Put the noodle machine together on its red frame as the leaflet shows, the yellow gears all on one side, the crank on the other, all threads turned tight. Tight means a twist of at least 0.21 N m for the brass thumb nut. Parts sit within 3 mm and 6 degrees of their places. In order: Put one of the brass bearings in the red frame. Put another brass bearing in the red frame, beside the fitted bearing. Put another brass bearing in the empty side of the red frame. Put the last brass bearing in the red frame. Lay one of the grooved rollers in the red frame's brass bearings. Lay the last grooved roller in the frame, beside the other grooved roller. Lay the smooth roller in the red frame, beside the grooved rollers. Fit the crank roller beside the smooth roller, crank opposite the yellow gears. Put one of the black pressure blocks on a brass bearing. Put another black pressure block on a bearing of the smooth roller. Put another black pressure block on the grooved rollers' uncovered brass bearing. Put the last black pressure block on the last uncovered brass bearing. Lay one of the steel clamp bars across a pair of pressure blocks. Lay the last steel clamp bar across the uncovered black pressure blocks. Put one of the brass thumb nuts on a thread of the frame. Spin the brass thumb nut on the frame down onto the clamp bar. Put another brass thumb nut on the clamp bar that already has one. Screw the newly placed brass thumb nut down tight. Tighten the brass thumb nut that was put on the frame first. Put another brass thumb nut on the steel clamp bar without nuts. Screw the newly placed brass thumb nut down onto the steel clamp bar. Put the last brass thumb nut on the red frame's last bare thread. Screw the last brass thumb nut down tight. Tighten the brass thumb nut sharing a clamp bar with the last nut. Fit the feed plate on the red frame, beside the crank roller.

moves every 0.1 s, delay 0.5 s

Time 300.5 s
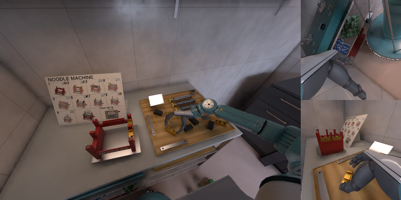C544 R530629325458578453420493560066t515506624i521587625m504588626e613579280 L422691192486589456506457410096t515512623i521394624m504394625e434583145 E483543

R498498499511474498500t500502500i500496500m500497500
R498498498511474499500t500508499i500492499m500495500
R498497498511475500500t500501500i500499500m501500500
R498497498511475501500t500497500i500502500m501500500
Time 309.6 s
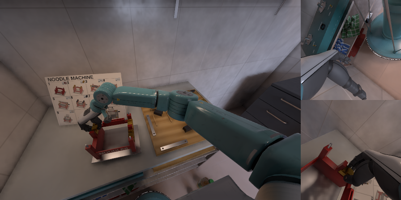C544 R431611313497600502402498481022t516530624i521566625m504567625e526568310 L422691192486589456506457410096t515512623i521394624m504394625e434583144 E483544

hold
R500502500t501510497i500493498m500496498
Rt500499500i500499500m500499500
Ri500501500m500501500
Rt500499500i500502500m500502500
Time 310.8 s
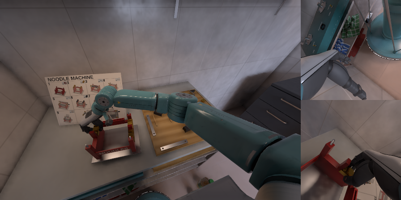C544 R431615313497600502402498481027t515527624i522569625m504569625e526569309 L422691192486589456506457410096t515512623i521394624m504394625e434583144 E483543

R500496500
R500492500
R500485500
R502477501500499499500
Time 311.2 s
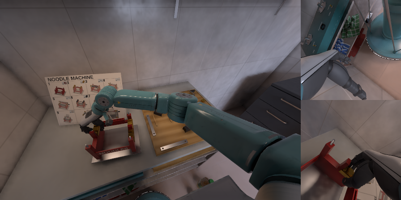C544 R431615313497600502402498481037t515521624i522573625m504573625e526570309 L422691192486589456506457410096t515512623i521394624m504394625e434583144 E483543

R506470502
R513469505500497500500t500499500m500501500
R523472511500494500500
R533478515499491500500
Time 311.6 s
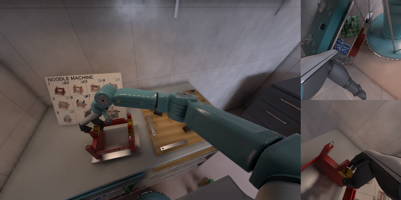C544 R431614313497600503402498481037t515521624i522573625m504573625e526569310 L422691192486589456506457410096t515512623i521394624m504394625e434583144 E483543

R542486518499489500500
R548492520500488499500
R551495520500487499500
R552498519499487499500
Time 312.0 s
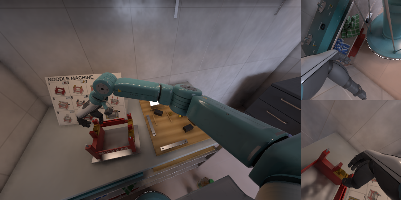C544 R435601314498600503403498477038t515521624i522573625m504573625e528563313 L422691192486589456506457410096t515512623i521394624m504394625e434583144 E483543

R553500519499488499500
R553502518499488499500
R553504516499488499500
R552506515499489499500
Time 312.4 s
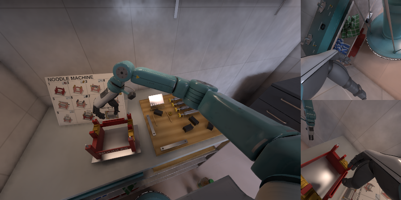C544 R454595322497600502408499462039t515520624i522573625m504574625e542561317 L422691192486589456506457410096t515512623i521394624m504394625e434583144 E483543

R553508514500490499500
R553510513500490499500
R553511512500490499500
R553511511499491499500
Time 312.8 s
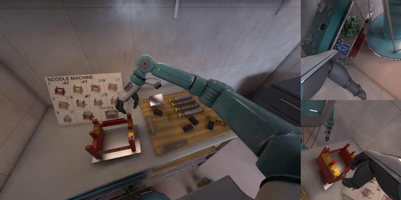C544 R476595330497600501416498446039t515520624i522573625m504574625e557562318 L422691192486589456506457410096t515512623i521394624m504394625e434583144 E483543

R553511510499491499500
R553510508500491499500
R554511507500492499500
R554511506500492499500
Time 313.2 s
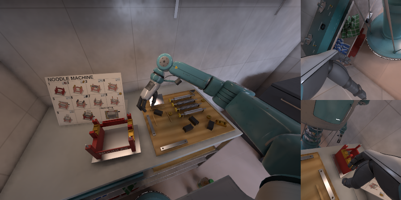C544 R499598336498600501425499433039t515520624i522573625m504574625e571563316 L422691192486589456506457410096t515512623i521394624m504394625e434583144 E483543

R554510505500492499500
R553510504500493499500
R553510503500494499500
R554510502500494499500
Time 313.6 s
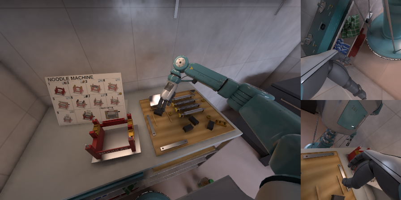C544 R522602340498600500435499424039t515520624i522573625m504574625e584563313 L422691192486589456506457410096t515512623i521394624m504394625e434583144 E483543

R554510501500494499500
R554510499500494499500
R554511498500495499500
R554511498500495499500
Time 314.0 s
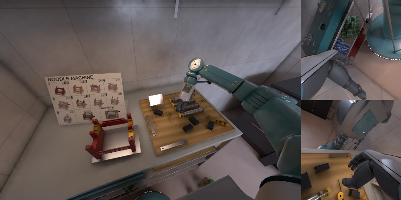C544 R545607342498600500444499417039t515520624i522573625m504574625e594562307 L422691192486589456506457410096t515512623i521394624m504394625e434583144 E483543

R554511497500495499500
R553512495500496499500
R553513494500497499500
R549513494500497499500
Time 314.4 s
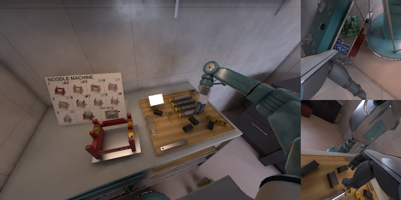C544 R569611342499600500451499413039t515520624i522573625m504574625e603561302 L422691192486589456506457410096t515512623i521394624m504394625e434583144 E483543

R543514494500497499500
R532512495
R521509497
R511505499500499499500
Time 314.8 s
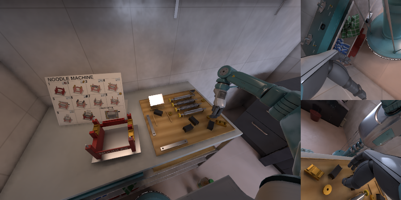C544 R592616340499600500456499410039t515520624i522573625m504574625e609560297 L422691192486589456506457410096t515512623i521394624m504394625e434583144 E483543

hold
R500501500
hold
hold
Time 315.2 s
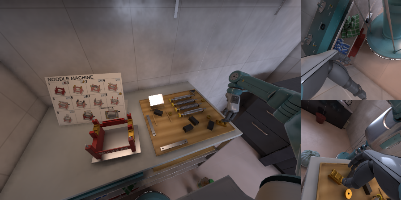C544 R607621338499600500459499409039t515520624i522573625m504574625e611560295 L422691192486589456506457410096t515512623i521394624m504394625e434583144 E483543

hold
R500504500
R500510500
R500518500501500500500
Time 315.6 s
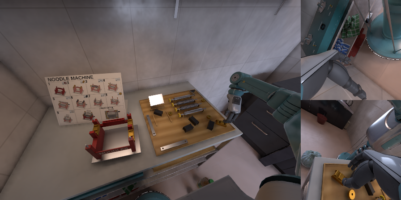C544 R610623338500600500460500408039t515520624i522573625m504574625e610560295 L422691192486589456506457410096t515512623i521394624m504394625e434583144 E483543

R500523500
R500523500
R500520500
R500514500
R500509500
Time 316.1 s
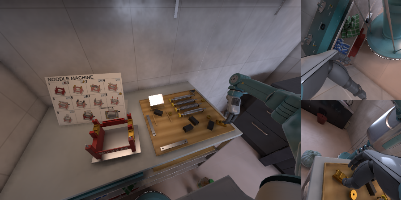C544 R610625338500600499460499408039t515520624i522573625m504574625e610561296 L422691192486589456506457410096t515512623i521394624m504394625e434583144 E483543

hold
hold
hold
Rt500505500i500495500m500495500
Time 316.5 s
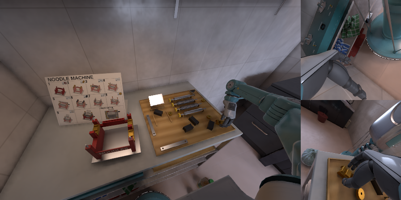C544 R610635338500600500460500408039t515520624i522573625m504574625e607565297 L422691192486589456506457410096t515512623i521394624m504394625e434583144 E483543

Rt500510500i500490500m500490500
Rt500508500i500492500m500492500
Rt500505499i499497499m500499499
Rt501512497i499494498m500498499
Rt502520494i499488496m500495498
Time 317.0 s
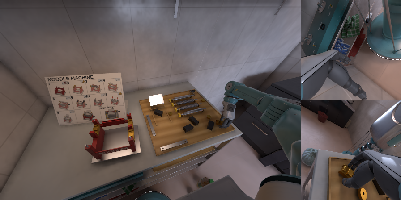C544 R610636338500600500460500408038t515520624i522573625m504574625e606566297 L422691192486589456506457410096t515512623i521394624m504394625e434583144 E483543

Rt502520494i500487496m500494498
Rt502520494i499485496m500493498
hold
Rm500493498
Rt502521493
R500499500
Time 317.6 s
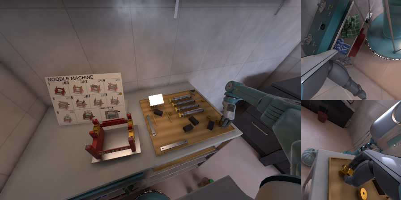C544 R610637338500600500460500408022t515529624i521566625m504566625e606566297 L422691192486589456506457410096t515512623i521394624m504394625e434583144 E483543

R500497500
R500491500
R499484500
R495479502500501500500
R487475505500503501500
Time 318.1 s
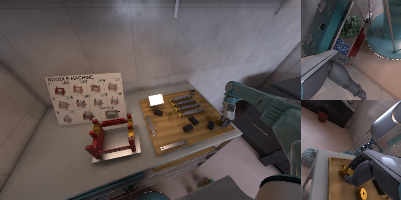C544 R610636338500600500460500408022t515529624i520565625m504566625e606566297 L422691192486589456506457410096t515512623i521394624m504394625e434583144 E483543

R477476508500505501500
R466479511500507501500
R457483514501509501500
R452485515501511502500
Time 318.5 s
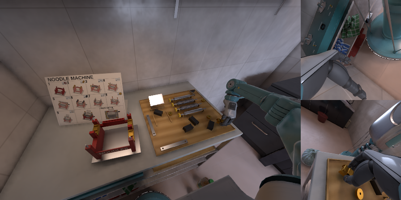C544 R610633338500600501460501408022t515529624i520565625m504566625e608564296 L422690192486589456506457410096t515512623i521394624m504394625e434583144 E483543

R450486513501511502500
R449486512500511502500
R449486511501511502500
R448487509501511501500
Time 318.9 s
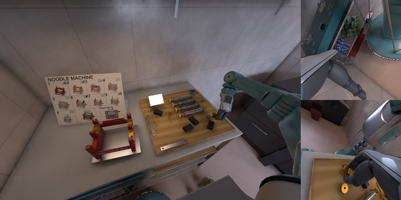C544 R598623342499600501452500412022t515529624i520565625m504566625e608561297 L422691192486589456506457410096t515512623i521394624m504394625e434583144 E483543

R448487506501510501500
R447487505501510502500t501521493
R447487503501510502500
R448487501501510501500
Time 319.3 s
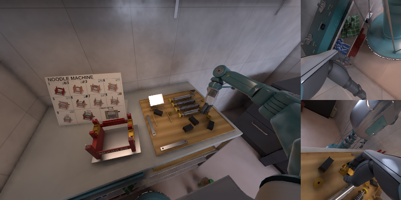C544 R577617347497600502439500421022t515529624i520565625m504566625e604562300 L422691192486589456506457410096t515512623i521394624m504394625e434583144 E483543

R448487499501510501500e488499508
R447487497501510502500e486499509
R447488495501509502500e485500509
R448487493501509501500
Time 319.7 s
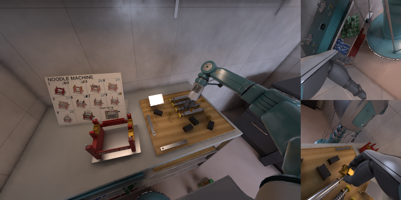C544 R554611350497600504427501432022t515529624i520565625m504566625e600563304 L422691192486589456506456410096t515512623i521394624m504394625e434583144 E483543

R449487491501508501500
R449487488501508501500
R449487486501508501500
R449487484501508501500
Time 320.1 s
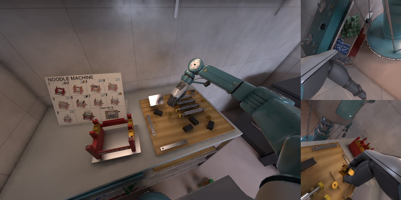C544 R531606350496600506418500443022t514529624i520565625m504566625e594564308 L422691192486589456506457410096t515512623i521394624m504394625e434583144 E483543

R450487482501507501500
R451487480501506501500
R452488478501506501500
R453489476501506501500
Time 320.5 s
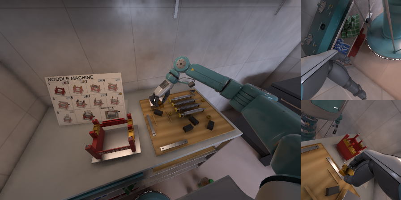C544 R509601345497600508412501453022t514529624i520565625m504566625e586563312 L422691192486589456506457410096t515512623i521394624m504394625e434583144 E483543

R454490474501506501500
R455492472501505501500
R455495470501505501500
R456497468500504501500
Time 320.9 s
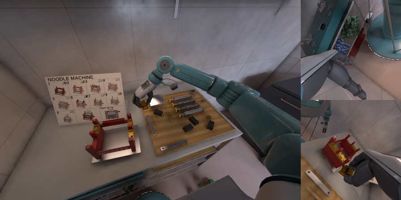C544 R487596337497599510407501463022t514529624i520565625m504566625e575563316 L422691192486589456506456410096t515512623i521394624m504394625e434583144 E483543

R457498467500504501500
R458498466501504501500
R459499464501503500500e453522485
R461499464500502500500e445546470
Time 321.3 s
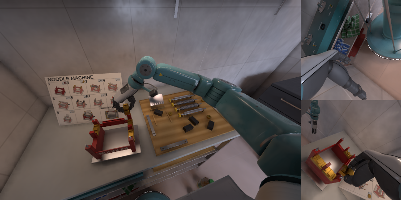C544 R470593328497599511405501470022t514529624i520565625m504566625e561561318 L422691192486589456506456410096t515512623i521394624m504394625e434583144 E483543

R466502467500503501500e450546465
R473508473e464531469
R482513481e479520478
R490516489
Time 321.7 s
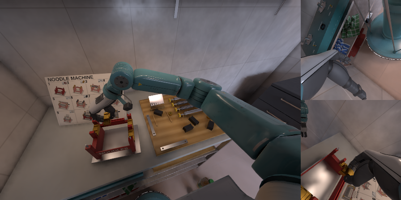C544 R449592312498599513403501476022t514529624i520565625m504566625e545560318 L422691192486589456506456410096t515512623i521394624m504394625e434583144 E483544

R496515495500501500500
R499510499
R500506500
hold
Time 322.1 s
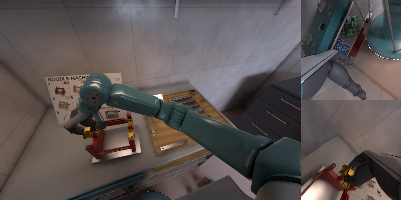C544 R435594299497599512402500479022t514529624i520565625m504566625e525577305 L422691192486589456506457410096t515512623i521394624m504394625e434583144 E483543

hold
hold
R502499499500500501500
R503500499
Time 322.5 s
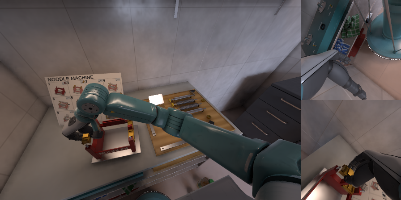C544 R434600297498599512402500480022t514529624i520565625m504566625e523581301 L422691192486589456506457410096t515512623i521394624m504394625e434583144 E483543

R502503500500501501500
R500505500
R500505499
R500504499
R501502499
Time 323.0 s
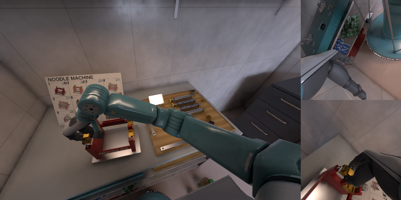C544 R434600297498599512402500480022t514529624i520565625m504566625e523582301 L422691192486589456506457410096t515512623i521394624m504394625e434583144 E483543

R501500498
R500500498499499500500
R500502500496499499500
R500503502492500498500e501495504
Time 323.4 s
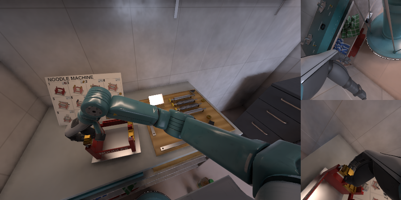C544 R434602297496599512402499481022t514529624i520565625m504566625e524583301 L422691192486589456506457410096t515512623i521394624m504394625e434583144 E483543

R499505502491500498500e502492507
R499511502494500499500e505494507
R500517501e507497505
R501519501e507500503
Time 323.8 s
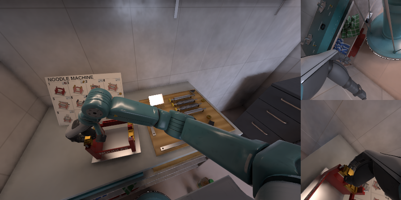C544 R434603296496599512402499481022t514529624i520565625m504566625e525584301 L422691192486589456506457410096t515512623i521394624m504394625e434583144 E483543

R500519500e506501502
R500515500e504501502
R500509500e503500502
R500504500
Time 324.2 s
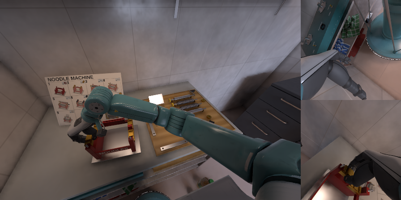C544 R434606296499600501402499480022t514529624i520565625m504566625e525581303 L422691192486589456506457410096t515512623i521394624m504394625e434583144 E483543

hold
hold
Rt501510497i500493498m500496499
R500501500t499500500i500499500m500499500
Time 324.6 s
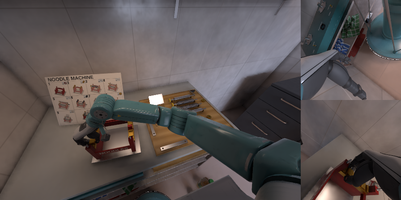C544 R434614297499600501402499481022t514529624i520565625m504566625e528582304 L422691192486589456506457410096t515512623i521394624m504394625e434583144 E483543

Rt500499500i500501500m500501500
Rt500499500i500502500m500502500
Rt500499500i500502500m500503500
Rt500498500i500503500m500503500
Rt501494500i500505500m500505500
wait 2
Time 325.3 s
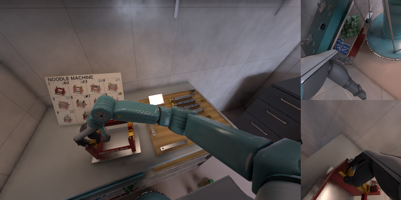C544 R434615297499600501402499481025t514527624i520567625m504567625e528582304 L422691192486589456506457410096t515512623i521394624m504394625e434583144 E483543

Ri501501500
R500499500
R500497500
R500491500e498499499
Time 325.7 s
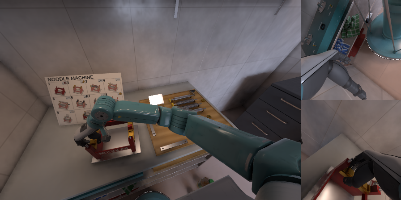C544 R434615297499600501402499481034t514523624i520571625m504572625e528582304 L422691192486589456506457410096t515512623i521394624m504394625e434583144 E483543

R500484500e496499498
R503477502500501500500e496501497
R507472507500503500500e496503497
R514473514499505500500t501502500i500498500m500499500e500507496
R522477522500508500500t501508499i500494499m500497499e505511495
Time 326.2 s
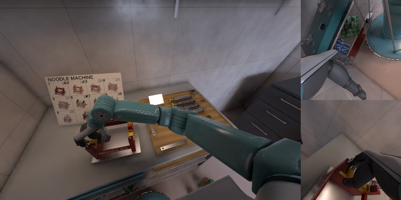C544 R434615297499600501402499481037t514521624i521573626m504573625e528581304 L422691192486589456506457410096t515512623i521394624m504394625e434583144 E483543

R530484530500511499500t501502500i500498500m500499500e511515494
R537490536500514499500t501508499i500494499m500497499e516516495
R541494538500515499500t500497501i500502501m500500501e519516496
R542495537500515499500e520514497
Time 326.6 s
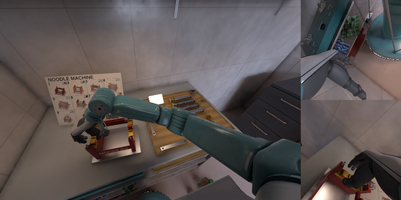C544 R436605298498600501402499483037t514521624i521573626m504573625e527582303 L422691192486589456506457410096t515512623i521394624m504394625e434583145 E483543

R543496536500516499500e520511497
R544496536500516499500i500502500e520509498
R545498535501515499500e521509498
R546502533501515499500e523509498
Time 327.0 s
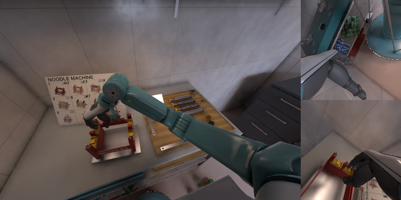C544 R445598308499600501400499495030t515525624i521569625m504572625e531588301 L422691192486589456506457410096t515512623i521394624m504394625e434583145 E483543

R546506532500516500500e525508497
R546509530500516500500e526508496
R547511529500515499500e527508495
R548513528500515499500e527507494
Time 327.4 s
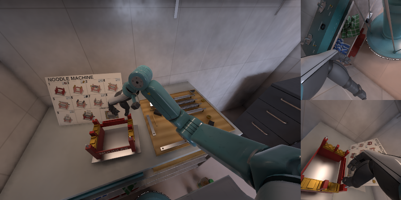C544 R466596326499600500402499521033t515523624i521571626m504572626e540593300 L422691192486589456506457410096t515512623i521394624m504394625e434583145 E483543

R548513526500515499500e527506493
R548512525500515499500e526505492
R549512524500515500500e525505492
R550513523500515500500e524505491
